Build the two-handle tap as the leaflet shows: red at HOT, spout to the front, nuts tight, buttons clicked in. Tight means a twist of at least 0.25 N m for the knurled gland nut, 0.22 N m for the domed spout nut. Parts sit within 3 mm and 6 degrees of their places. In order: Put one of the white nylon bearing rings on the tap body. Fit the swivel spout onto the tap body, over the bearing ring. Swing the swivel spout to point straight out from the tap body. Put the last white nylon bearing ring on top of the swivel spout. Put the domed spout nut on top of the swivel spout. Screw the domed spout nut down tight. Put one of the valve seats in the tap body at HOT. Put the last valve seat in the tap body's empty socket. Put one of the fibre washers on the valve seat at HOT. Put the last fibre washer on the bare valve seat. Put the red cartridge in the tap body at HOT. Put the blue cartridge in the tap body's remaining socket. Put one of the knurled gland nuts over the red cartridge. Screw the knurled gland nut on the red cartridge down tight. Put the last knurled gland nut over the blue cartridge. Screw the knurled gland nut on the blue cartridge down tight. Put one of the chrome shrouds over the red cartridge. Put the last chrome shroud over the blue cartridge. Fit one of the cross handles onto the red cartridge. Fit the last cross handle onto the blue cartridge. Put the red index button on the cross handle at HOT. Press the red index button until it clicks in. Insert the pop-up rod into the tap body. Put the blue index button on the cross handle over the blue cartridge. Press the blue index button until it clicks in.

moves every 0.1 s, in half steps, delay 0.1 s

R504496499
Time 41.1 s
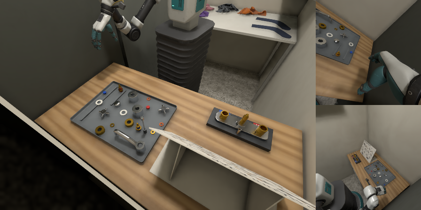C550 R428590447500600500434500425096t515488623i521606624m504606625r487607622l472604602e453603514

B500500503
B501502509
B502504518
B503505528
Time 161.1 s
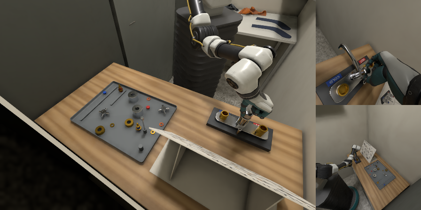C550 R587615339501600500599499489015t511526625i519567625m506545569r490542562l478541556e551573417

Rt505500499i497501500
Rt503497499i498504500
Rt502495500i499505500
Rt497497500i503503500
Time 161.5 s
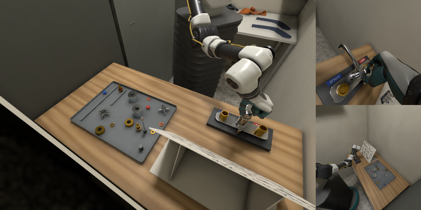C550 R587615339501600500599499489019t517524624i515571625m506545569r490542562l478541556e551573417

Rt488500500i510500500
Rt481505500i516495500
Rt482509500i516492500
Rt491510500i509491499
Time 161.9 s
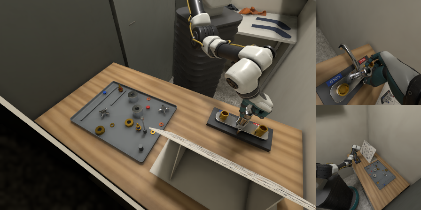C550 R587615339501600500599499489016t499525625i530568626m506545569r490542562l478541556e551573417

Rt502511499i500490498
Rt509513499i494488497
Rt510512499i493488497
Rt511508500i494491498
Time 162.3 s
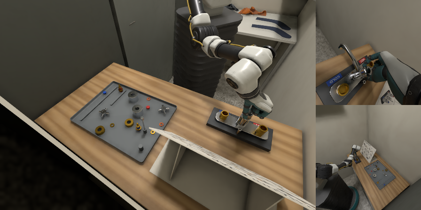C550 R587615339501600500599499489005t499533624i532561625m506545569r490542562l478541556e551573417

Rt511507499i493492497
Rt512507499i492492497
Rt514508498i492492497
Rt514509497i492492496
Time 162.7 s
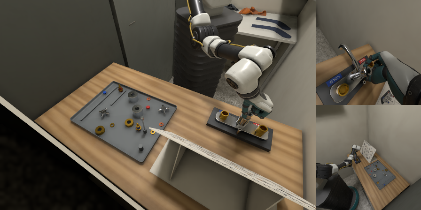C550 R587615339501600500599499489010t502529625i528564625m506545569r490542562l478541556e551573417

Rt514511497i492491497
Rt513512496i493490496
Rt511513496i494489497
Rt509514496i497488497
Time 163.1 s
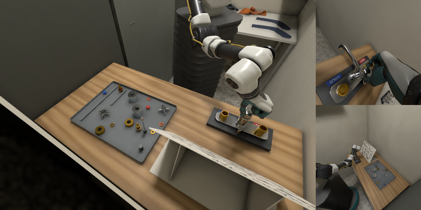C550 R587615339501600500599499489016t513526625i518568625m506545569r490542562l478541556e551573417

Rt503498500i498502500
Rt501495500i499505500
Rt498495500i501504500
Rt491498500i507502500
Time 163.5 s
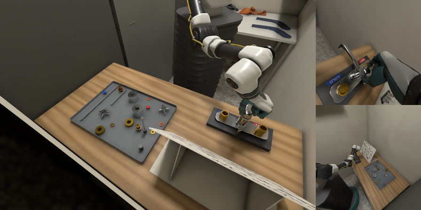C550 R587615339501600500599499489020t517523624i514572625m506545569r490542562l478541556e551573417

Rt484503500i515497500
Rt481508500i517493500
Rt487510500i512491500
Rt497511500i503490499
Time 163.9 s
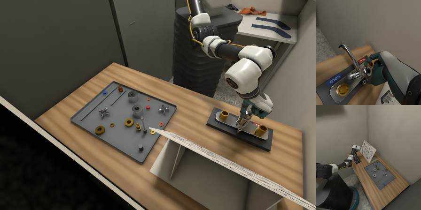C550 R587615339501600500599499489014t497527625i533567626m506545569r490542562l478541556e551573417

Rt507513499i496488498
Rt511513499i493487497
Rt512508500i494491498
Ri493492497
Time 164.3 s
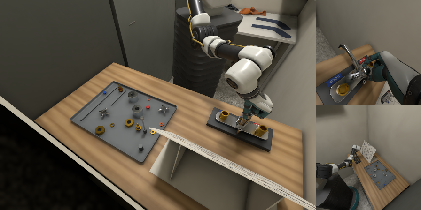C550 R587615339501600500599499489004t498533624i532560625m506545569r490542562l478541556e551573417

Rt512507499i492493497
Rt512508498i492492496
Rt513509497i492492496
Rt513510497i492491496
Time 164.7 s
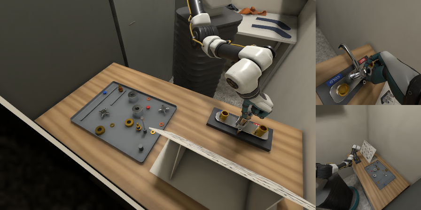C550 R587615339501600500599499489011t503529625i526565625m506545569r490542562l478541556e551573417

Rt514511497i493490497
Rt512513496i494489497
Rt510514496
Rt504499500i497502500
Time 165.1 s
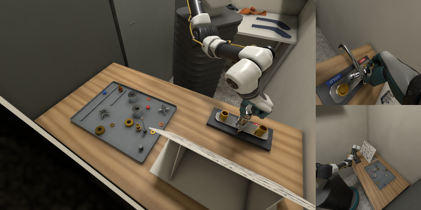C550 R587615339501600500599499489015t514526625i516568625m506545569r490542562l478541556e551573417

Rt503496500i499504500
R501496504t501495500i499505500
Rt495497500i504503500
Rt486501500i512499500
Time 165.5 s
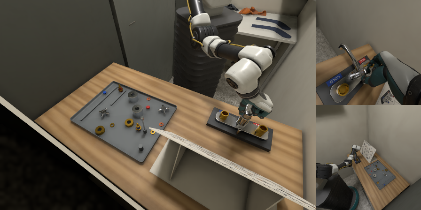C550 R587615340501600500599499489022t517522625i514573625m506545569r490542562l478541556e551573417

Rt481506500i517494500
Rt484509499i516491499
Rt493510499i507491499
Rt503512499i498489498
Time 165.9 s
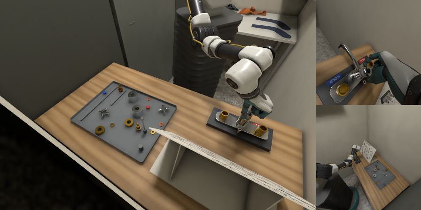C550 R587615339501600500599499489013t497528625i533566625m506545569r490542562l478541556e551573417

Rt510513499i493488497
Rt512508500i493490498
hold
Rt511507499i493492497
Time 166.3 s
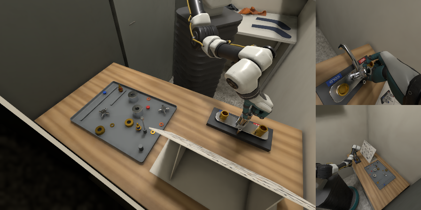C550 R587615339501600500599499489006t499532624i531562625m506545569r490542562l478541556e551573417

Rt512508499i492492497
Rt514508498i492492496
Rt514509497i492491496
Rt514511497i492491497
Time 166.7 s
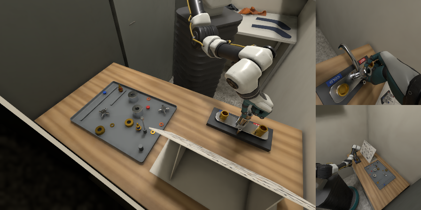C550 R587615339501600500599499489012t505528625i525565625m506545569r490542562l478541556e551573417

Rt513512497i493489497
Rt511513496i495488497
Rt505500500i496501500
Rt503497500i498503500
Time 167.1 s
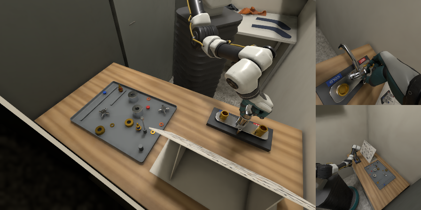C550 R587615339501600500599499489016t516526625i515568625m506545569r490542562l478541556e551573417

Rt501496500i499505500
Rt498497499i502503499
Rt490499500i509501500
Rt483504500i516496500
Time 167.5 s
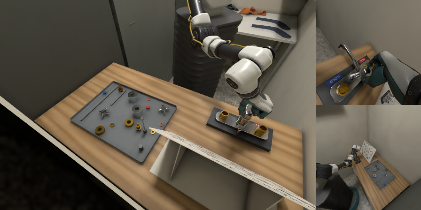C550 R587615339501600500599499489022t516522624i516573625m506545569r490542562l478541556e551573417

Rt482508500i517492500
Rt489510500i511491500
Rt499511500i501490499
Rt508513499i494488497
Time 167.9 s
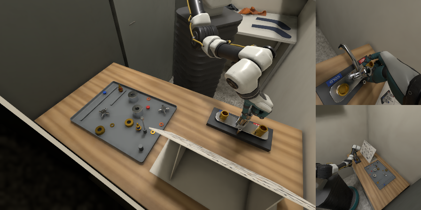C550 R587615339501600500599499489010t497530625i534565625m506545569r490542562l478541556e551573417

Rt510513499i492487497
Rt511508500i494491498
Rt511507499i493492497
Rt513507499i493492497
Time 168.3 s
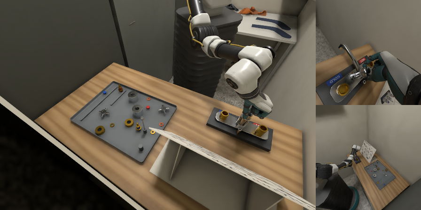C550 R587615339501600500599499489006t499532625i531561626m506545569r490542562l478541556e551573417

Rt513508498i492492496
Rt513509497i492492496
Rt513511496i491491496
Rt513512496i493490496
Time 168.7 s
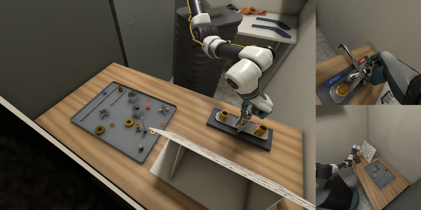C550 R587615339501600500599499489013t507527625i523566625m506545569r490542562l478541556e551573417

Rt511513496i494489497
Rt509514496
Rt504499500i498502500
Rt501495500i499505500
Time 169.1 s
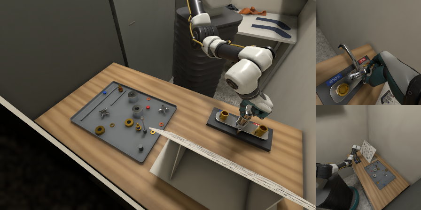C550 R587615339501600500599499489015t516526624i515568625m506545569r490542562l478541556e551573417

Ri500505500
Rt493497500i506502500
Rt485502500i513498500
R501498502t481507500i518493500
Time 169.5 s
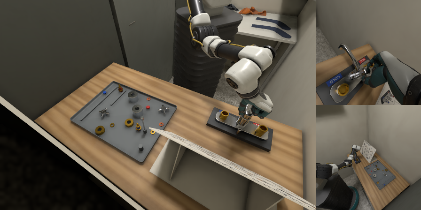C550 R587615340501600500599499489022t513521625i518573625m506545569r490542562l478541556e551573417

Rt486510500i514491500
Rt495510499i505490499
Rt505512499i496489498
Rt510513499i492487497
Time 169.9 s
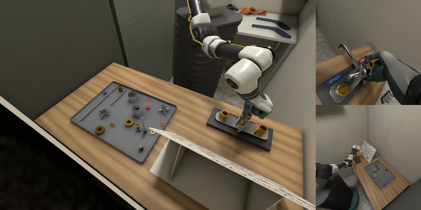C550 R587615339501600500599499489007t497532624i533562625m506545569r490542562l478541556e551573417

Rt511508500i493491498
Rt511507500
Rt512507499i494492497
Rt513508498i493492496
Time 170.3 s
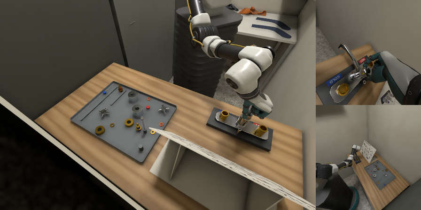C550 R587615339501600500599499489007t500531625i530562626m506545569r490542562l478541556e551573417

Rt514508498i492492496
Rt514509497i491491496
Rt514511497i492490497
Rt512512497i493489497
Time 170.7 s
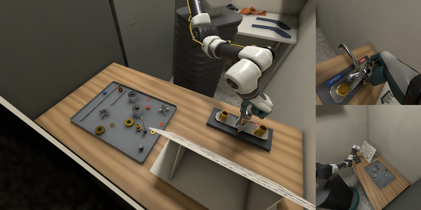C550 R587615339501600500599499489015t510526625i521568625m506545569r490542562l478541556e551573417

Rt510513496
Rt504500500i496501500
Rt502497500i498503500
Rt501495500i499504500
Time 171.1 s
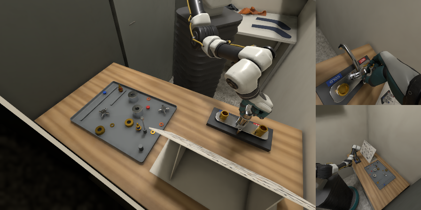C550 R587615339501600500599499489017t516525625i515570626m506545569r490542562l478541556e551573417

Rt496496500i503503500
Rt488500500i510500500
Rt482505500i517495500
Rt483509499i517492499
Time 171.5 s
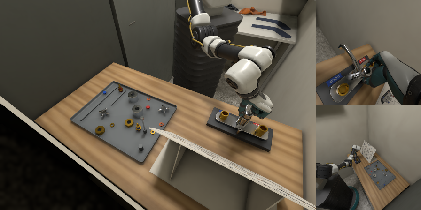C550 R587615339501600500599499489022t509522625i521572626m506545569r490542562l478541556e551573417

Rt491510499i509491499
Rt501511500i499490499
Rt509513500i493487498
Rt510512499i492488497
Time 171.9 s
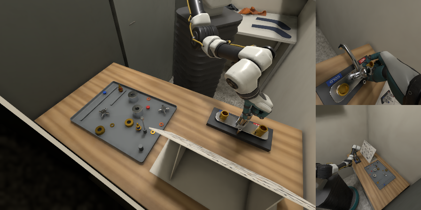C550 R587615339501600500599499489005t498533625i532561625m506545569r490542562l478541556e551573417

Rt511508499i494491497
Rt512507499i494492497
Rt513507499i493492497
Rt513508498i492492496
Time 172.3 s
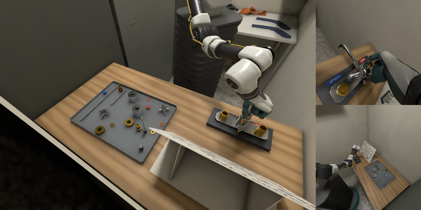C550 R587615339501600500599499489008t501531625i530562625m506545569r490542562l478541556e551573417

Rt513509497i491492496
Rt513510496i491491496
Rt513512497i493490497
Rt511513497i495488497
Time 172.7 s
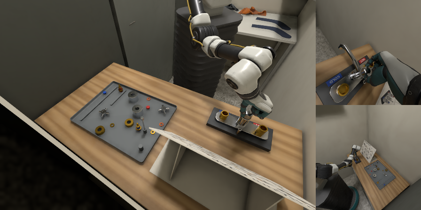C550 R587615339501600500599499489015t510526624i520568625m506545569r490542562l478541556e551573417

hold
Rt503498500i498502500
Rt502495500i499505500
Rt499495500i501505500
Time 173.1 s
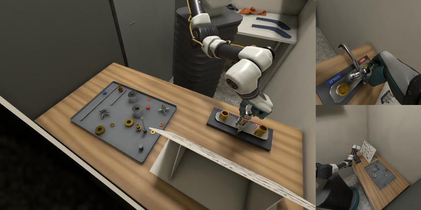C550 R587615339501600500599499489017t516525625i515570625m506545569r490542562l478541556e551573417

Rt492498500i508502500
Rt484503500i515497500
Rt481508500i517492500
Rt487509499i512491499
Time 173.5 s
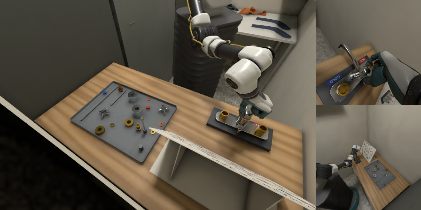C550 R587615339501600500599499489018t502524625i529570626m506545569r490542562l478541556e551573417

Rt497511499i503490499
Rt506512499i495488498
Rt510513499i492487497
Rt511508500i493491497
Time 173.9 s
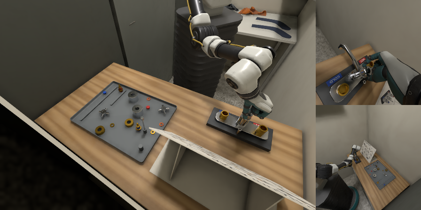C550 R587615339501600500599499489005t498533624i532561625m506545569r490542562l478541556e551573417

Rt511507500
Rt512507499i493492497
R501498504t513508498i492492496
Rt514508497i491492496
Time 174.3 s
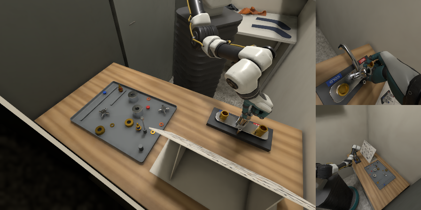C550 R587615339501600500599499489008t501531625i529563625m506545569r490542562l478541556e551573417

Rt514509497i491491496
Rt514511497i493490497
Rt512513497i494489497
Rt510514496
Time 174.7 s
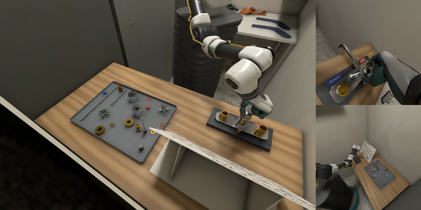C550 R587615340501600500599499489015t511526625i519568625m506545569r490542562l478541556e551573417

Rt504499500i497501500
Rt502496499i498504500
Rt500495500i499504500
Rt495497500i505503500
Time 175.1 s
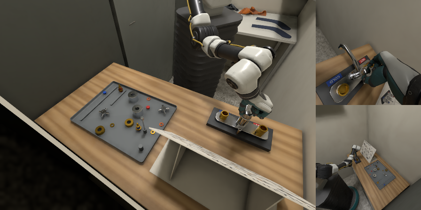C550 R587615340501600500599499489021t517523624i514572625m506545569r490542562l478541556e551573417

Rt487501500i512499500
Rt482506500i518494500
Rt483509500i515492500
Rt493510500i507491499
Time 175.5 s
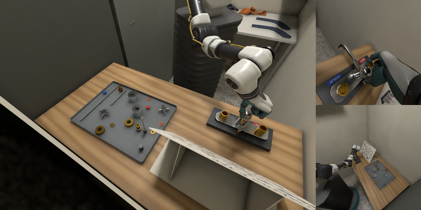C550 R587615339501600500599499489018t501524625i530569625m506545569r490542562l478541556e551573417

Rt503512500i497489499
Rt510514499i493487497
Rt512509500i494490498
Ri494492497
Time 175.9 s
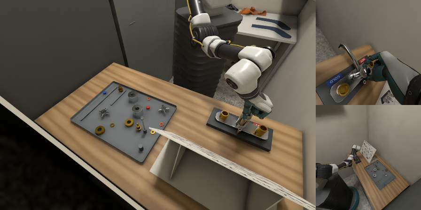C550 R587615339501600500599499489005t498533625i532561625m506545569r490542562l478541556e551573417

Rt512507499i493492497
Rt512507498i492492496
Rt513508497i492492496
Rt514510497i492492496
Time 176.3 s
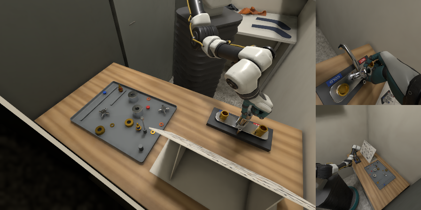C550 R587615339501600500599499489010t503529625i527564625m506545569r490542562l478541556e551573417

Rt513511497i492491497
Rt512512497i493490497
Rt510513496
Rt505500499i497501500
